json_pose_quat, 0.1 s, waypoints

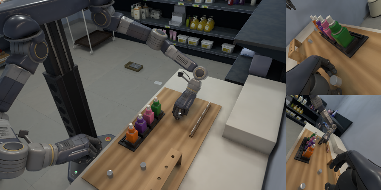R 465 -347 230, 12 32 -94, 32 88 34, 36, tips 15 22 124, 24 72 125, 6 72 125, -10 40 66, -22 40 59. L 559 170 29, 0 0 -100, 26 97 0, 37, tips 15 -21 125, 23 -73 125, 6 -73 125, -10 -40 66, -21 -39 59. Base. Camera 859 -578 803, -45 63 -63, 84 55 -5
{"right": {"position": [0.465, -0.347, 0.230], "rotation": [0.030, 0.169, 0.970, 0.170], "gripper": 0.036, "thumb": [0.015, 0.022, 0.124], "index": [0.024, 0.072, 0.125], "middle": [0.006, 0.072, 0.125], "ring": [-0.010, 0.040, 0.066], "little": [-0.022, 0.040, 0.059]}, "left": {"position": [0.559, 0.170, 0.029], "rotation": [0.002, 0.132, 0.991, 0.001], "gripper": 0.037, "thumb": [0.015, -0.021, 0.125], "index": [0.023, -0.073, 0.125], "middle": [0.006, -0.073, 0.125], "ring": [-0.010, -0.040, 0.066], "little": [-0.021, -0.039, 0.059]}, "base": [0.000, 0.000, 0.000]}

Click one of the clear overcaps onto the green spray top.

{"right": {"position": [0.465, -0.347, 0.231], "rotation": [0.026, 0.172, 0.970, 0.169], "gripper": 0.035, "index": [0.024, 0.071, 0.125], "little": [-0.021, 0.040, 0.059]}, "left": {"position": [0.559, 0.170, 0.030], "rotation": [0.004, 0.125, 0.992, 0.003], "gripper": 0.031, "thumb": [0.015, -0.026, 0.125], "index": [0.023, -0.069, 0.125], "middle": [0.006, -0.069, 0.125], "ring": [-0.010, -0.040, 0.065]}, "base": [0.000, 0.000, -0.001]}
